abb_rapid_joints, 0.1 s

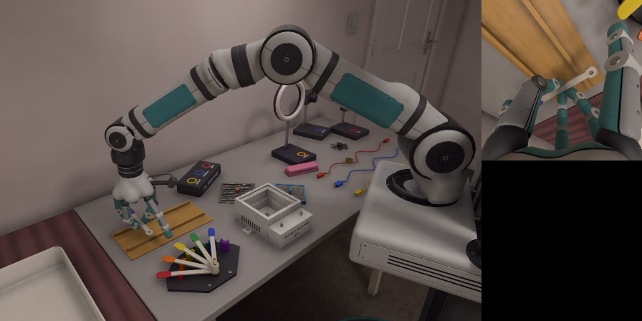R joints -20 55 68 0 57 -47, 694 228 48, 0 0 -100, 39 92 0, 8, tips 0 -12 146, 98 -32 141, 7 10 145, -6 10 146, -98 -32 140. Torso joints 608. Base. Camera 119 756 611, 41 -79 -46, -89 -46 0
MoveAbsJ [-19.6,54.5,68.3,0.1,57.0,-47.2], vmax, fine, tool0;
g_MoveTo 7.7;
Set_thumb [0.0,-11.7,145.7];
Set_index [98.3,-32.1,140.6];
Set_middle [6.9,10.1,145.4];
Set_ring [-6.2,10.0,145.5];
Set_little [-98.4,-32.1,140.0];
Set_torso [608.2];
Set_base [0.0,0.0,0.0];

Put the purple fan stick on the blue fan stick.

MoveAbsJ [-20.2,48.8,75.1,0.1,56.1,-39.8], vmax, fine, tool0;
g_MoveTo 0.0;
Set_thumb [0.0,1.8,137.2];
Set_index [93.3,-30.1,143.6];
Set_middle [0.8,0.0,139.0];
Set_ring [-1.1,-1.0,138.5];
Set_little [-91.3,-30.1,144.0];
